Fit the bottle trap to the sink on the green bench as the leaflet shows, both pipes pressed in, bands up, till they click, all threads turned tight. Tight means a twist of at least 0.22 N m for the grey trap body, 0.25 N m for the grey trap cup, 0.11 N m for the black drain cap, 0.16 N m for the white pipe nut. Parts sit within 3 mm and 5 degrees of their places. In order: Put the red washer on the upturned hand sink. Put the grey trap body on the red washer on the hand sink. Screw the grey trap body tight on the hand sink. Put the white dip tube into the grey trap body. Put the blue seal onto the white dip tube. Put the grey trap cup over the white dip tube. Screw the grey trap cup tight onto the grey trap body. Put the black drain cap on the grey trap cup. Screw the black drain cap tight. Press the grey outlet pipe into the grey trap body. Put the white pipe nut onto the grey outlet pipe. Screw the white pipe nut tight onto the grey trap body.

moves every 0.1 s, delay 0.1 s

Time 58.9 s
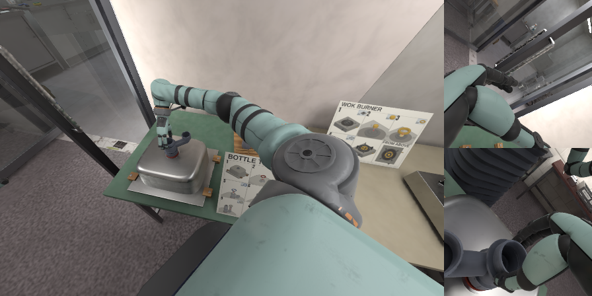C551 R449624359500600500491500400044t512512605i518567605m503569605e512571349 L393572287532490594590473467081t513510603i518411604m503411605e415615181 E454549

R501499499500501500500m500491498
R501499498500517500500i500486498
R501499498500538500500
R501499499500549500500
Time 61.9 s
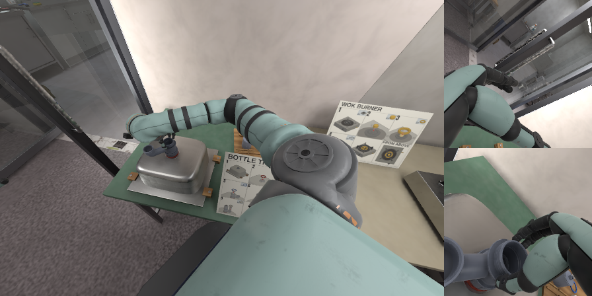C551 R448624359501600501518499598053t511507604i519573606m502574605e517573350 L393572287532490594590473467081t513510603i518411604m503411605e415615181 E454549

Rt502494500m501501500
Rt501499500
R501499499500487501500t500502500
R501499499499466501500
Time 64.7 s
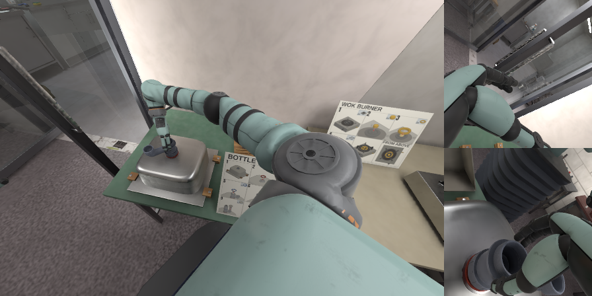C551 R449624358500600500524500403058t513504604i518574605m503575605e502569345 L393572287532490594590473467081t513510603i518411604m503411605e415615181 E454549

R501499499500500500500t500512500i500489500m500488500
Rt500512500i500489500m500488500
Rt500502500i500501500m500501500
R502499500t501512498i500497499m500498498
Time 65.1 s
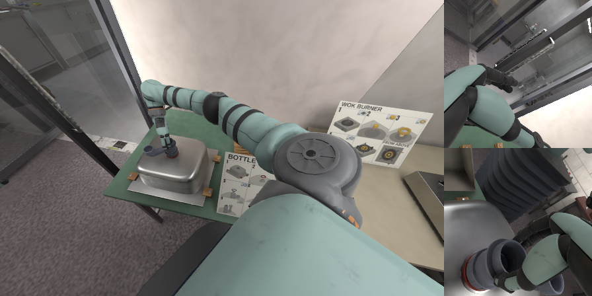C551 R449624359500600499524499403044t512510605i518566606m503567606e502569345 L393572287532490594590473467081t513510603i518411604m503411605e415615181 E454549

Rt502521496i500491498m501495498
Rt502524495i500488498m501492498
R502499498500505500500t502525494i499484497m501488497
R502499498500522500500i499484497m500489498
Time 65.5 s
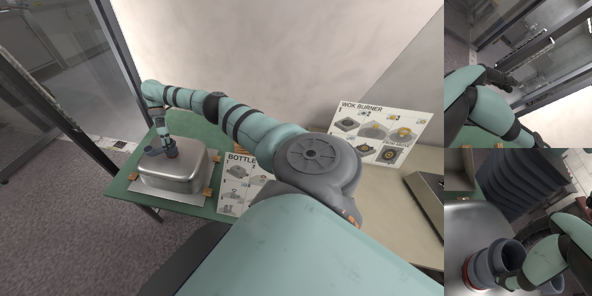C551 R449624359500600499521499402043t512512604i518567605m503569605e503569345 L393572287532490594590473467081t513510603i518411604m503411605e415615181 E454549

R502499498500540500500
R502499498500549500500t503526494e550505518
R501499499500551500500
R501499499500552501500
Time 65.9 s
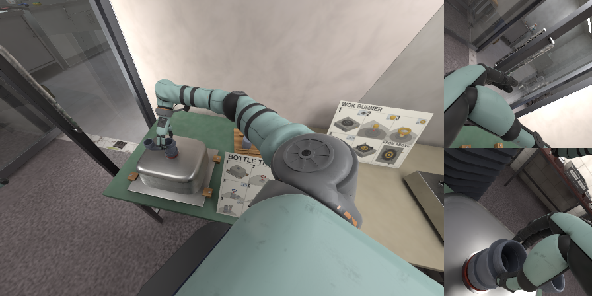C551 R449624358501600500455500411043t511512604i518566605m502568605e522571352 L393572287532490594590473467081t513510603i518411604m503411605e415615181 E454549

R501499498500553501500
R500499498500553500500
R500499499500552500500
R500499499500550501500
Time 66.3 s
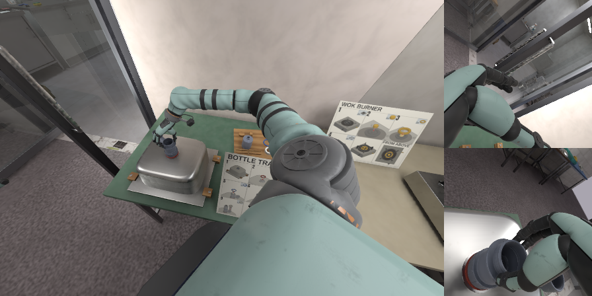C551 R448624359501600500405501470043t511512604i518566605m502568605e540568355 L393572287532490594590473467081t513510603i518411604m503411605e414615181 E454549

R501500498500549501500
R500500498500550500500
R500500498499551500500
R500499499500551501500
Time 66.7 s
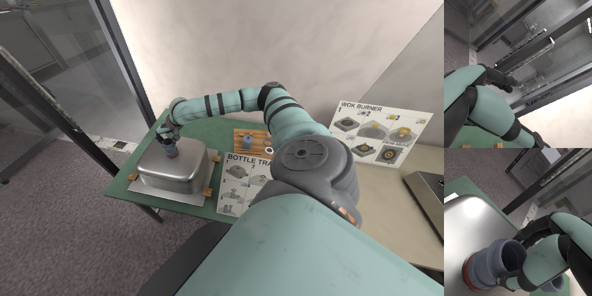C551 R448625359500600500410500543043t511513604i518567605m502568605e542567355 L393572288532490594590473467081t513510603i518411604m503411605e414615181 E454549

R499499499500546501500
R499499499500528501500
R499499499500510500500
hold
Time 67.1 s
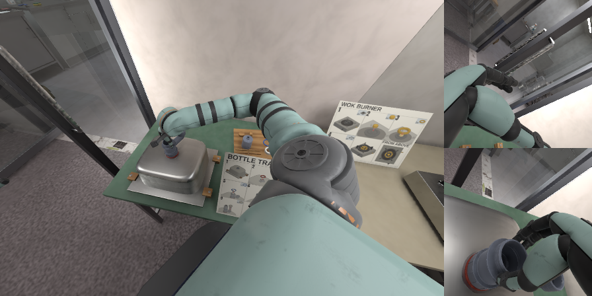C551 R448625359500600500437499578043t511512604i518567605m502568605e536570355 L393572288532490594590473467081t513510603i518411604m503411605e414615181 E454549

hold
Rt504525494
Rt503517497i499490499m501494499
Rt502503500i499500500m501501500
Rt502493500i500507500m501506500
Rt502491500i500509500m501507500
Rt502491500i500509500
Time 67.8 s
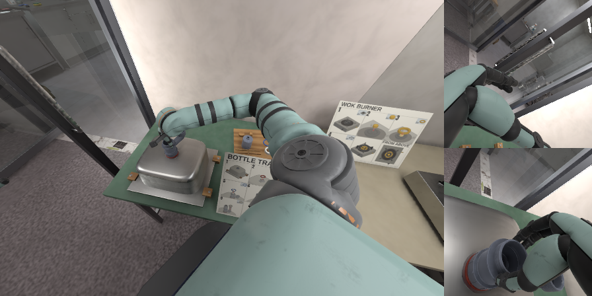C551 R448625359500600500437500578049t511509604i518570606m503571605e536570355 L393572288532490594590473467081t513510603i518411604m503411605e414615181 E454549

Ri500503500
Rt500498500
R502498499500497500500t500501500i500499500
R501498498500479500500
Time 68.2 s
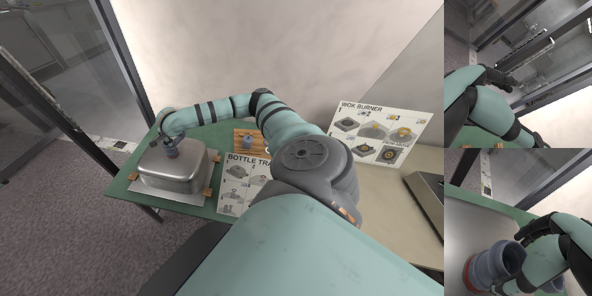C551 R448625359500600500437500578061t513502604i518575606m503575605e536570355 L393572288532490594590473467081t513510603i518411604m503411605e415615181 E454549

R501499498500461500500
R502499499500452500500m500499500
R502498499500449500500
R501497500500450501500
